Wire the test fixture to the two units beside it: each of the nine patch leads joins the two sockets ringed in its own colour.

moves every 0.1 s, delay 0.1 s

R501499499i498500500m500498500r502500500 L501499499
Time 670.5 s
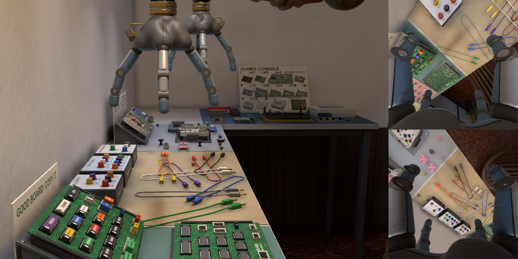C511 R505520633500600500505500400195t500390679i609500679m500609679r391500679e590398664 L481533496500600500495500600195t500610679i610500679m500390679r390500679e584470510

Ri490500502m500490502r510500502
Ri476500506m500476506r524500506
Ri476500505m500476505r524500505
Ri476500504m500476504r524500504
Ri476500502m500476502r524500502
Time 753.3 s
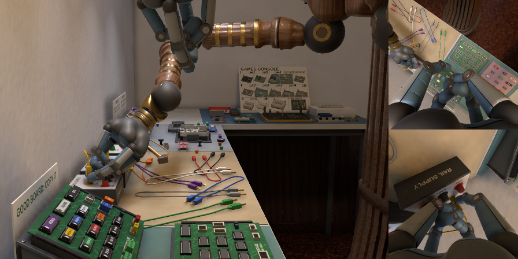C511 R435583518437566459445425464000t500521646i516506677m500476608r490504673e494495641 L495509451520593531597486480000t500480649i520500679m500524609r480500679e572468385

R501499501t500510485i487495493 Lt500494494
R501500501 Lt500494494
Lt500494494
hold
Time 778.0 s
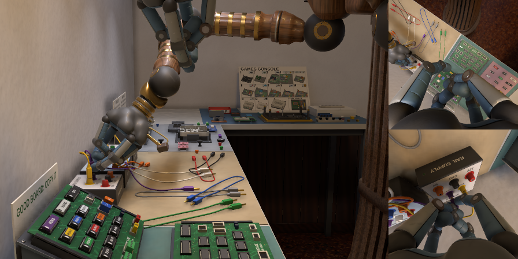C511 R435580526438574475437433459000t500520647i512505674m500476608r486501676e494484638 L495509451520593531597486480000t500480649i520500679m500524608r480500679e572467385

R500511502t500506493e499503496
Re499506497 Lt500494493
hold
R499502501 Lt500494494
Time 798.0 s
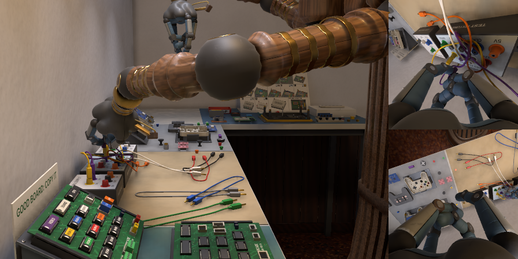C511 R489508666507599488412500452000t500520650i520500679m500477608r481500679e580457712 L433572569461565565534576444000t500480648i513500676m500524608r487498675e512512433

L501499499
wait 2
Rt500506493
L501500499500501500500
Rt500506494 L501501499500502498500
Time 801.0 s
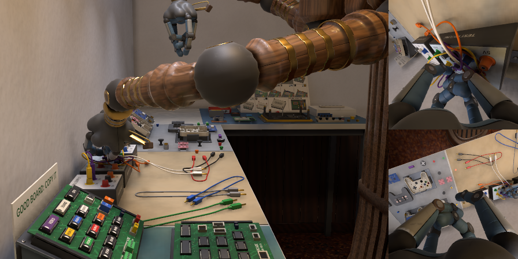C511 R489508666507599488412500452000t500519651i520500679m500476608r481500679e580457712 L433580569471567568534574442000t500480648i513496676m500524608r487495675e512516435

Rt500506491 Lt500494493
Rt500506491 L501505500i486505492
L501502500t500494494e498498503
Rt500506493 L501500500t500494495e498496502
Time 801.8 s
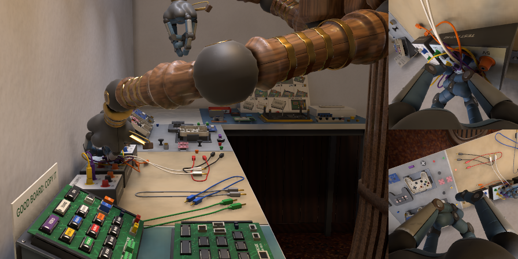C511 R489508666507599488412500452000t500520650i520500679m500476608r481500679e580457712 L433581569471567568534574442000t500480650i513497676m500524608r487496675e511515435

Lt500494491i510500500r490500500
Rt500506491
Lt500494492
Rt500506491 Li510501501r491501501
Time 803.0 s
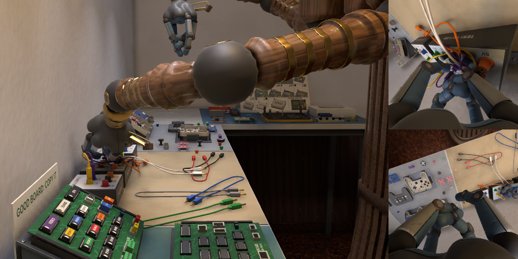C511 R489508666507599487412500452000t500520650i520500679m500477608r481500679e580457712 L433581569471568568535573442000t500478646i521498677m500524607r479499677e511515435

Lt500495494m500502506r501501501
L501495500499499499500t500495495
Rt500506493 L501487501495499498500t500495496i500501501
L500483502491498497500
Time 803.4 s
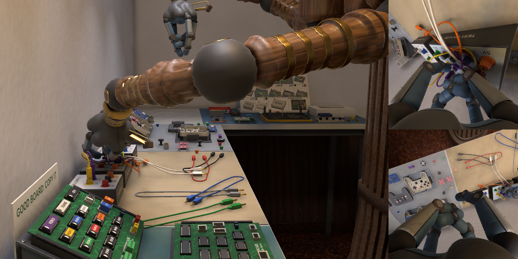C511 R489508666507599488412500452000t500520648i520500679m500476608r481500679e580457712 L433579569472570565536571439000t500480649i520500678m500524607r480500678e510511437

Rt500506494 L499484503486497495500t500494495
Rt500506494 L499487504484497494500t500494492m500502506
Rt500506495 L499490504484498495500t500494491e483465536
Rt500506494 L499493503486498496500
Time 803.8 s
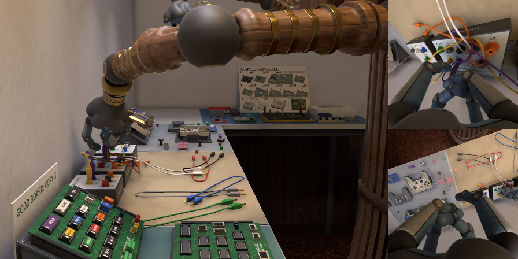C511 R489508667507599488412500452000t500520650i520500679m500476608r481500679e580456712 L433574570475585547543553427000t500480648i520500679m500524607r480500678e503496448

L500494502489498496500t500494493
Rt500507491 L501497501492499497500
Rt500506491 Lt500494494
Rt500506491 L501499499t500494494
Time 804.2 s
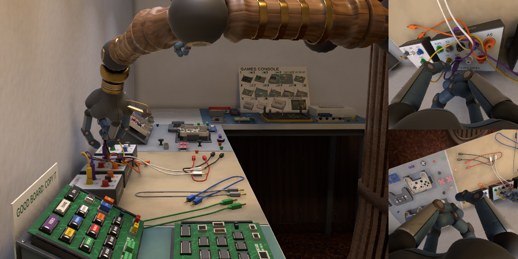C511 R489508666507599488412500452000t500520649i520500679m500476608r481500679e580456712 L432573571478591536547542422000t500480649i520500679m500524607r480500678e500490456

Lt500494495
Rt500506493
Rt500506494 L501499499i483500492r516500493
Rt500506495 Lt500494491i480500488r520500488
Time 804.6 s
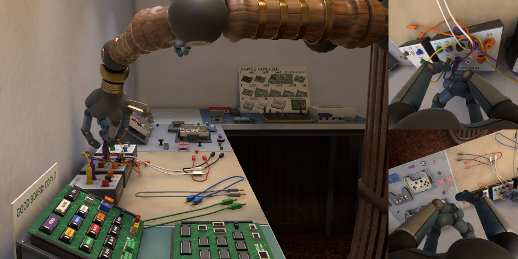C511 R489508666507599488412500452000t500520649i520500679m500476607r481500679e580456712 L432573571478591536547542422000t500480650i517500678m500524608r482500678e500490456

Rt500506495 Li480500488r520500488
Rt500506494 Li481500487r519501487
Lt500494493i481500487r519501487
Rt500506491
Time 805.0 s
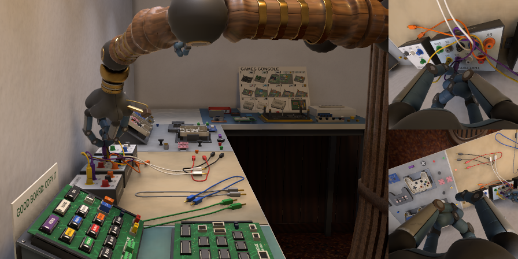C511 R489508666507599487412500452000t500520650i520500679m500477608r481500679e580456712 L432573571478591536547542422000t500480648i510500674m500524607r489500674e500490456

Rt500506491 Lt500494494
Lt500494494
Lt500494495
hold
Rt500506494
Rt500506495
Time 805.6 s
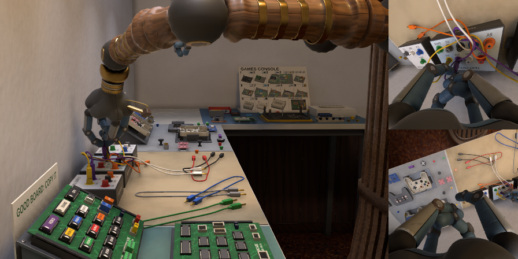C511 R489508666507599488412500452000t500520650i520500679m500476607r481500679e580456712 L432573571478591536547542422000t500480650i510500674m500524608r489500674e500490456

hold
Rt500506494 L501502498
L502509498
Rt500506491 L502515497
L502520496t500494493e498510504
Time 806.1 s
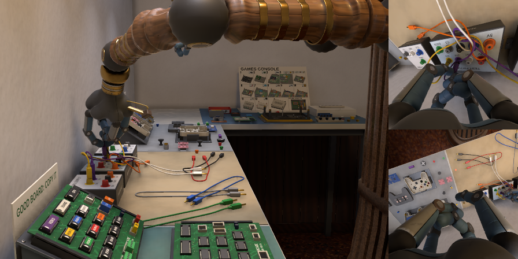C511 R489508666507599488412500452000t500520649i520500679m500476608r481500679e580456712 L433574571478590537546543423000t500480651i510497674m500524607r490497673e501492456

L501524496e499509504
Rt500506493 L501526497e498513506
L501529497
Rt500506494 L500532497t500494493
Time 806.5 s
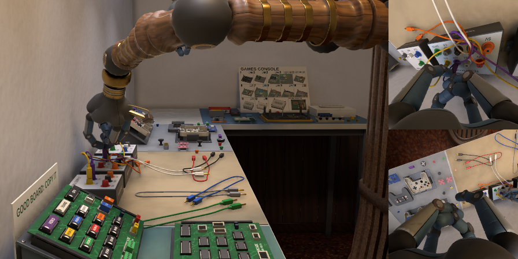C511 R490508666507599488412500452000t500520648i520500679m500476608r481500679e579457712 L433576570477590538546545423000t500479648i510493672m500523607r490492672e501492455

Rt500506494 L500532498t500495492
Rt500506495 L498502500500500500500
hold
R500499499 L499504500t500494494r519507488
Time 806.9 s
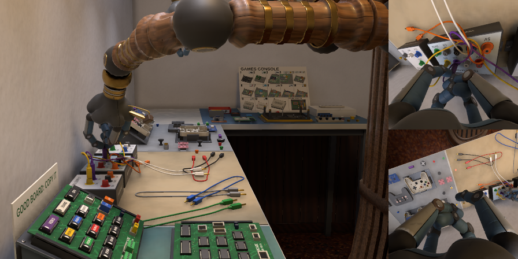C511 R488509667507599487412500452000t500520650i520500679m500476608r481500679e579457712 L433575571477589539545546423000t500480647i510497673m500524607r490496673e501493454

Rt500506491 Lr518504488
Lt500494495
Rt500506491 Lt500494495
L501505498e498500505
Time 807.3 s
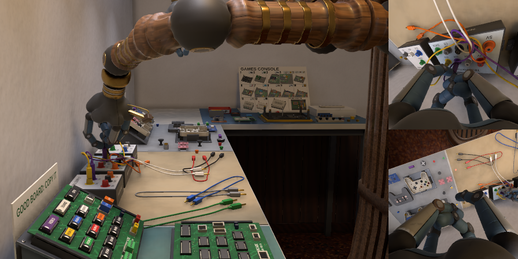C511 R489508666507599488412500452000t500520648i520500679m500476608r481500679e580457712 L433575570477589539545546423000t500480650i510497673m500524607r490496673e501493454

Rt500506494 L501503498e499498504
L501503499
Rt500506495 L501502499
L502501498
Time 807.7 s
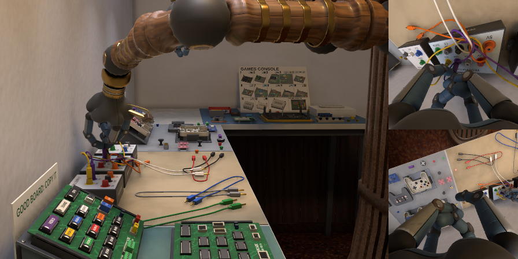C511 R489508666507599488412500452000t500520650i520500679m500476607r481500679e580457712 L433575570477589539545545423000t500480650i510497673m500524608r490497673e501492454

Rt500506494 L502501498
L502500499t500494492i495501496r504501496
Rt500506491 Lt500494493i510500501r490500501
hold
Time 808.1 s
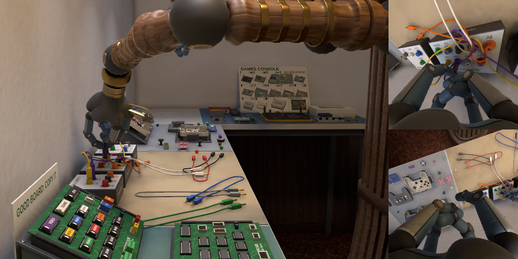C511 R489508666507599488412500452000t500520650i520500679m500477608r481500679e580457712 L433575570477589538546545423000t500480650i511498673m500524607r488498673e501492454

Li510500500r490499500
Rt500506493 Li510501502r491500502
Lt500494492i504501504r497502504
Rt500506494 Lt500494491i498502503r503502503
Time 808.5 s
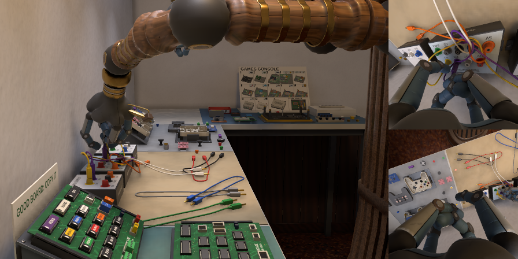C511 R489508666507599488412500452000t500520649i520500679m500476608r481500679e580457712 L433575570477589538546545423000t500480650i523498675m500524608r477498675e501491454

Rt500506494 Lr505502502
Rt500506495 Li497501502r503501502
Rt500506494
Lt500494494
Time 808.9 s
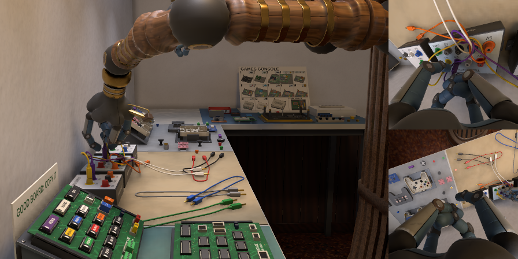C511 R489508666507599487412500452000t500520651i520500679m500476608r481500679e580457712 L433575570477589538546545423000t500480648i520500679m500524607r480499679e501491454

Rt500506491
Rt500506491 Lt500494495
Lt500494495
hold
L501500498t500494492
Rt500506494 Lt500494491
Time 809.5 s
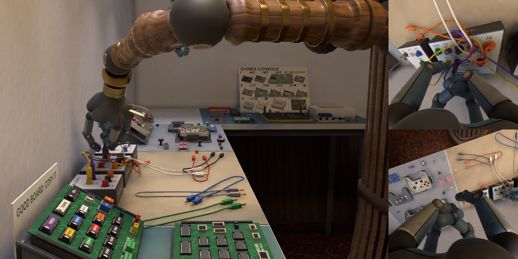C511 R489508666507599488412500452000t500520648i520500679m500476608r481500679e580457712 L433575570477589538546545423000t500480650i520500679m500524608r480499679e501492454

Rt500506495
L501499499
Rt500506494
Lt500494494
Rt500506491 L503497496t500494495
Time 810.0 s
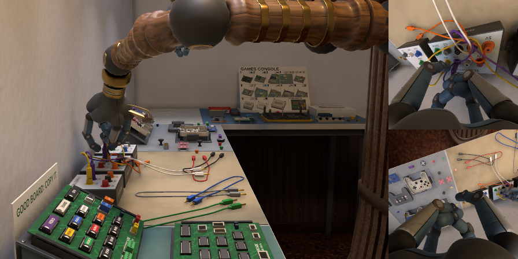C511 R489508666507599488412500452000t500520650i520500679m500476608r481500679e580457712 L433575570477589538546545423000t500480648i520500679m500524607r480499679e501492454

L507493490499500499500
L511487483497500498500t500494494
Rt500506493 L515479478493500496500e503478495
L517476478490499493500t500494491e501472503
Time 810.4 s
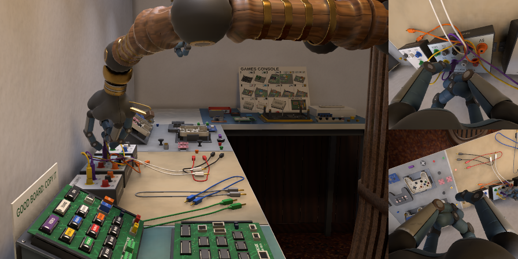C511 R489508666507599487412500452000t500520648i520500679m500476608r481500679e580457712 L436572565478591535547541422000t500480650i520500679m500524608r480500679e503486450

Rt500506494 L520481486488496491500
Rt500506494 L522488495487493491500
Rt500506495 L523494501487491491500t500494493
L524499505487489490500
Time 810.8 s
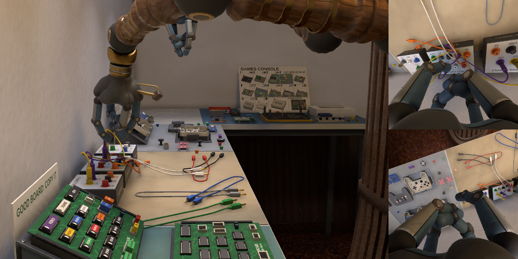C511 R489508666507599487412500452000t500520650i520500679m500476607r481500679e580457712 L445565559488598517556521420000t500480648i520500679m500524607r480500679e502476457

L524502507488488490500t500494494e492491538
Rt500506491 L524502509489488491500t500494494
L524504509490489490500t500494495
Rt500506491 L524505510491488490500
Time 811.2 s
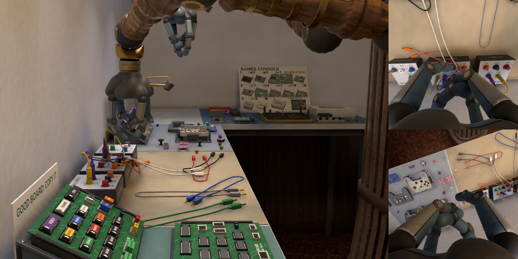C511 R489508666507599488412500452000t500520649i520500679m500476608r481500679e580457712 L456566562501600499572499430000t500480650i520500679m500524607r480500679e499473471

L523507509491488490500
Rt500506494 L523508509492488489500t500494491e495510533
L523509509492488489500
Rt500506495 L523508509493488489500
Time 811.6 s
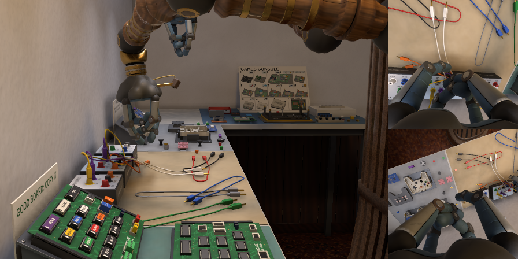C511 R489508666507599488412500452000t500520649i520500679m500476607r481500679e580457712 L466569566518598488581478446000t500480649i520500679m500524608r480500679e497477484

L523510508494488488500t500494493
Rt500506494 L523511507494488488500
L522512507495488488500t500494494e498521520
Rt500506491 L522513507496488488500t500494494e499520516
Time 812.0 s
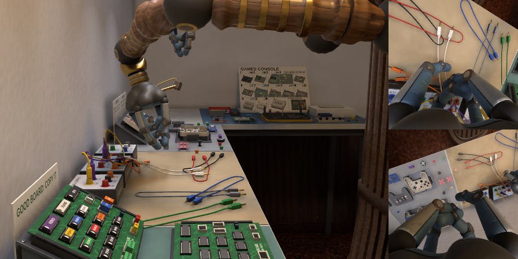C511 R489508666507599488412500452000t500520650i520500679m500476608r481500679e580457712 L475573569535592484584461463000t500480649i520500679m500524607r480500679e496483490

L523514507496488488500t500494495
L523517507496488487500
Rt500506493 L522520507498488487500
L520522505499490489500t500494491
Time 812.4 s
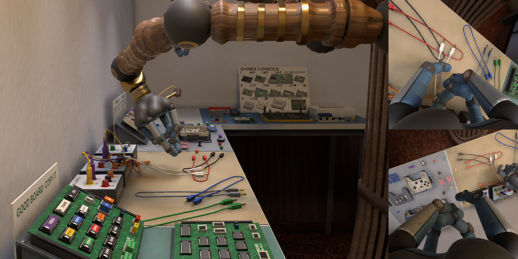C511 R489508666507599488412500452000t500520648i520500679m500476608r481500679e580457712 L487581574557581487579441483000t500480651i520500679m500524608r480500679e496496495

Rt500506494 L515522503499493492500
Rt500506494 L509519502499495495500t500494491e502519508
Rt500506495 L504511500e501508507
Rt500506494 L502504499
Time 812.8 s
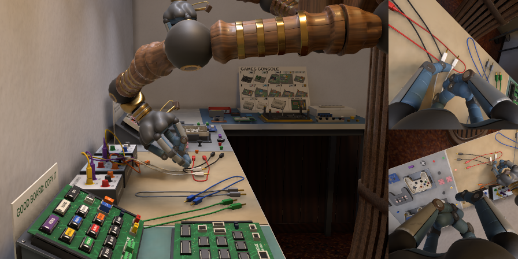C511 R489508666507599488412500452000t500520650i520500679m500476607r481500679e580457712 L492590575567574492573432493000t500480648i520500679m500524607r480500679e497504496

Lt500494494
Rt500506491 Lt500494495
Rt500506491 Lt500494495
hold
L502499499501499501500
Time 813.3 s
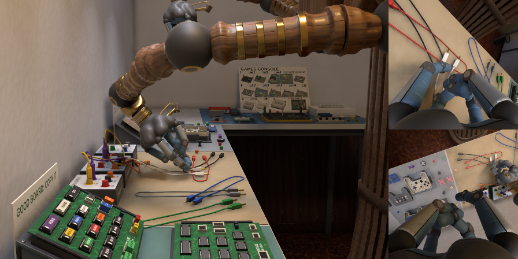C511 R489508666507599488412500452000t500520648i520500679m500476608r481500679e580457712 L492590575567574492574433492000t500480650i520500679m500524607r480500679e497504496

L504499497501495501500t500494491
Rt500506494 L507499495500492502500
Rt500506495 L508499494500490502500
L508500495501489502500t500494493
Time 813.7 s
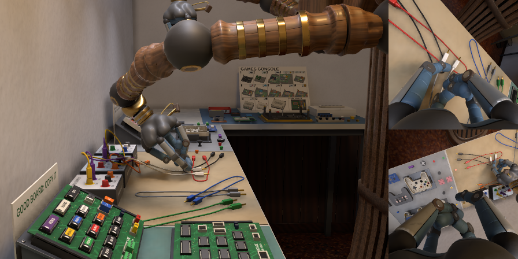C511 R489508666507599487412500452000t500520649i520500679m500476607r481500679e580457712 L494590574565576498576435499000t500480648i520500679m500524607r480500679e496503488

Rt500506494 L508500495501489502500
L509500494500490502500t500494494
Rt500506491 L509501494500490502500t500494494e502496478
L508503495501490502500t500494495e502498480
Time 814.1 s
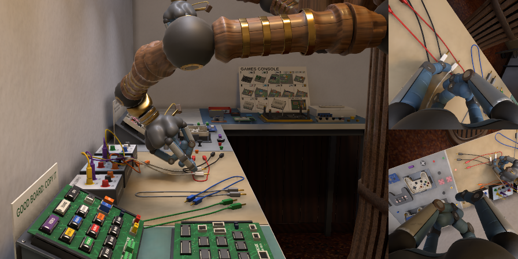C511 R489508666507599487412500452000t500520650i520500679m500477608r481500679e580457712 L498591573562578508577437511000t500480649i520500679m500524607r480500679e497501476

L506504496501491501500e502500485
Rt500506493 L505506496500493501500e502502489
L503507497t500494491
Rt500506494 L501506499
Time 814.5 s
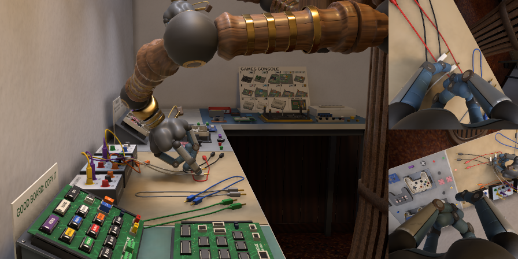C511 R489508666507599487412500452000t500520648i520500679m500476607r481500679e580457712 L500594571559579516576439520000t500480650i520500679m500524608r480500679e497501471

Rt500506494 L501504500t500494491
Rt500506495 L502503498500502499500
L502502495501506497500t500494494i498497499
L501501495501511495500
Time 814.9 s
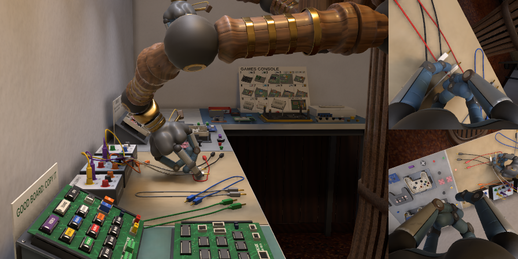C511 R489508666507599487412500452000t500520650i520500679m500476608r481500679e580457712 L500596571561578515576437518000t500480648i520500679m500524607r481500679e497504472

Rt500506491 L501501495501515494500t500494494i497498498r499500500
L501501496500516494500t500494495
L501501497500517494500i498500499e498509537
Rt500506493 L501501498500516494500i500501501
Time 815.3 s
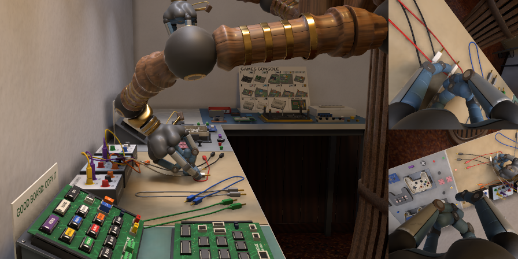C511 R489508666507599488412500452000t500520648i520500679m500476608r481500679e580457712 L500596569570572502572430501000t500480651i518499678m500524607r480500679e497508483

L501501498499513495500t500494491i502502502
Rt500506494 L501500498499509497500i503502502r498499501
Rt500506494 L502500498499505499500t500494491i504502502
Rt500506495 Li503501502r498499502
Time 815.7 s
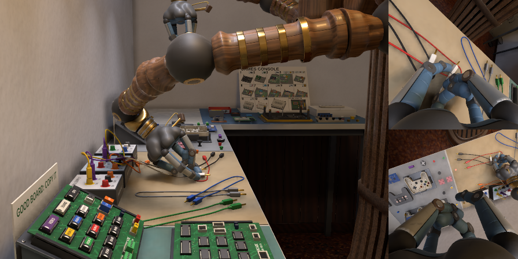C511 R489508666507599488412500452000t500520649i520500679m500476607r481500679e580457712 L500596568573567490566426490000t500480649i519501679m500524607r480500679e497510491

Rt500506494 Li500499500
Lt500494494r498498502
Rt500506491 Lt500494495i497497498r497498502
Rt500506491 Li496497496
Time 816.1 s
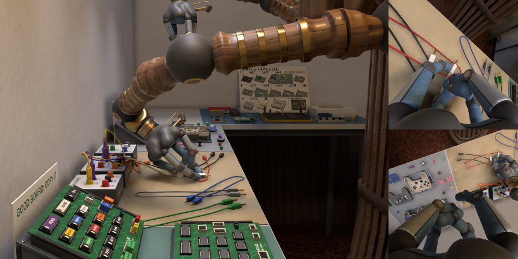C511 R489508666507599488412500452000t500520650i520500679m500477608r481500679e580457712 L500596568573567488566426489000t500480649i521501680m500524607r481500679e497510492

Lt500494494i495496496r496497501
hold
Lt500494492i499499500r496497500
Rt500506494 Lt500494491i502501502r496497500
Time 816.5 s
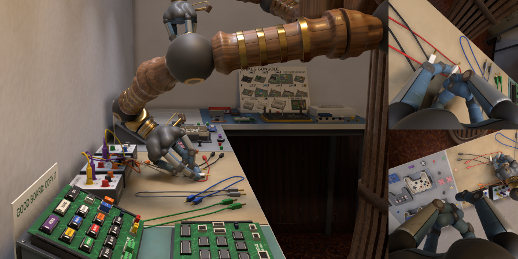C511 R489508666507599487412500452000t500520648i520500679m500476607r481500679e580457712 L500596568573567488566426489000t500480650i517498676m500524608r480500679e497510492

Rt500506495 L502500499501502500500i505503504
L503499499500506500500i506505505
Rt500506494 L504499500500507501500i507505505r499498502
L503499500500504501500t500494494i502502501r500499502
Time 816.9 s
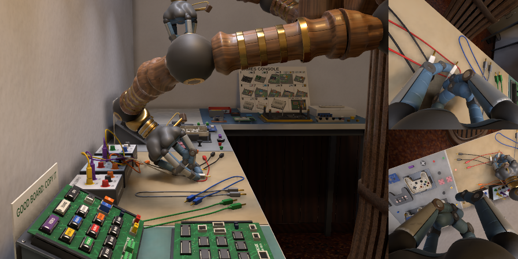C511 R489508666507599488412500452000t500520650i520500679m500476607r481500679e580457712 L500596568573567485565426486000t500480648i521501680m500524607r479499678e497510494

Rt500506491 Lt500494495i498498498r502501502
Lt500494495i496497497r503502502
Lr503503501
Rt500506493 Lt500494494r502502499
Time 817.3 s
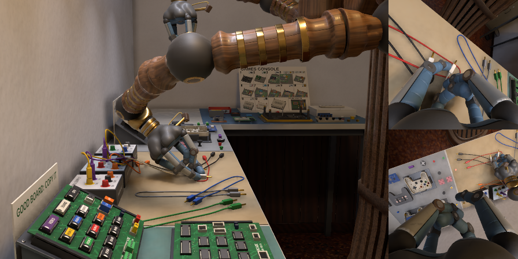C511 R489508666507599488412500452000t500520648i520500679m500476608r481500679e580457712 L501596568572567482565426484000t500480650i521501680m500524607r480500680e497510495

Lt500494492r501501498
Rt500506494 Lt500494491r499499498
Rt500506494 Li497499500r503498500
Rt500506495 Lt500494493i480500489r520498488
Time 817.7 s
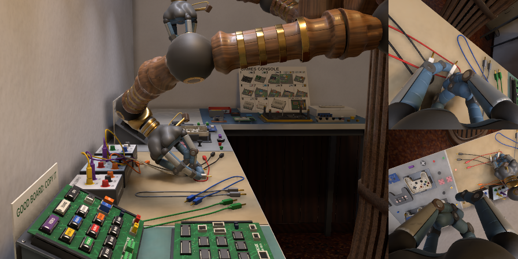C511 R489508666507599488412500452000t500520649i520500679m500476607r481500679e580457712 L501596568572567482565426484000t500480648i520500679m500524607r482501679e497510495

Li480500488r520499488
Lt500494494i480500488r520500487
Rt500506491 Lt500494494i480500487r519500487
Lt500494495
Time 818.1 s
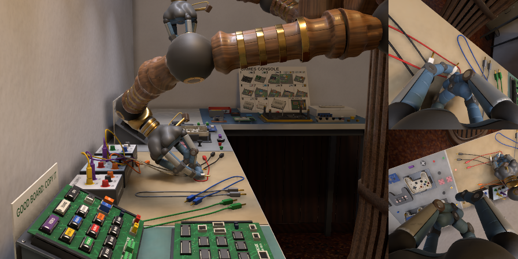C511 R489508666507599488412500452000t500520650i520500679m500477608r481500679e580457712 L501596568572567482565426484000t500480649i515500677m500524607r488500676e497510495

hold
Rt500506493 Lt500494492
Lt500494491
Rt500506494
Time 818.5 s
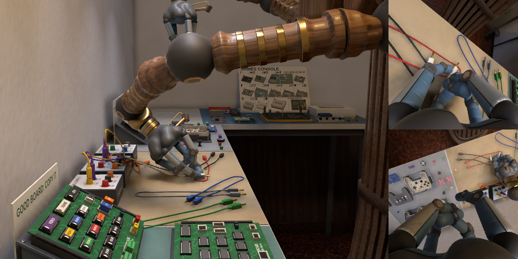C511 R489508666507599488412500452000t500520648i520500679m500476607r481500679e580457712 L501596568572567482565426484000t500480649i515500677m500524608r489500676e497510495

Rt500506494
Rt500506495
Rt500506494
hold
Rt500506491 L501496499
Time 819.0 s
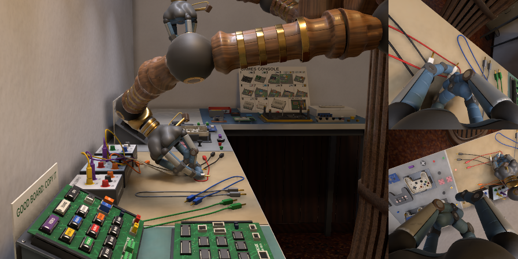C511 R489508666507599488412500452000t500520650i520500679m500477608r481500679e580457712 L501596568572567482565426484000t500480648i515500677m500525607r489500676e497510495

Rt500506491 L502490499
L503484498500500499500e499491501
L503481498500499499500
L504477499500498499500
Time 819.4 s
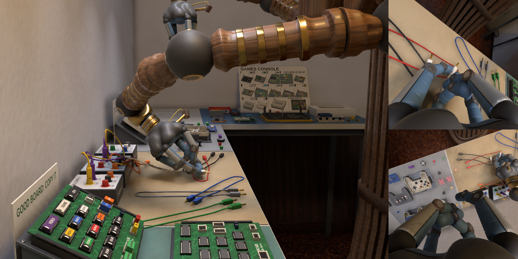C511 R489508666507599487412500452000t500520648i520500679m500476607r481500679e580457712 L501591568572567482565426484000t500480648i514500677m500524608r489500676e497506493

Rt500506494 L506474498500498498500
Rt500506495 L506472497499497496500
L508472498499496495500e499490496
Rt500506494 L510474498499495495500
